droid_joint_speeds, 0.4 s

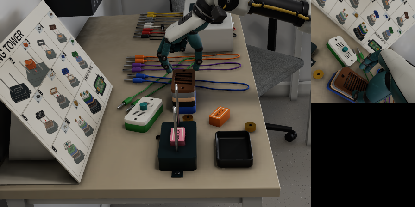R joints 24 36 83 29 -71 0, 542 -488 964, 0 -7 -100, 99 -10 1, 50, tips 15 14 125, 23 79 126, 6 79 126, -10 40 66, -22 39 59. Torso joints 424. Base. Camera 599 524 1441, 1 -87 -50, -100 3 -8

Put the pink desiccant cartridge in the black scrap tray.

[0.21, -0.36, 0.43, -0.40, -0.61, 0.16, 0.59, 0.003, 0.016, -0.001, 0.000, -0.013, -0.001, 0.000, -0.014, -0.002, 0.000, 0.000, -0.003, 0.000, 0.000, 0.000, 0.000, 0.000, 0.000, 0.000]
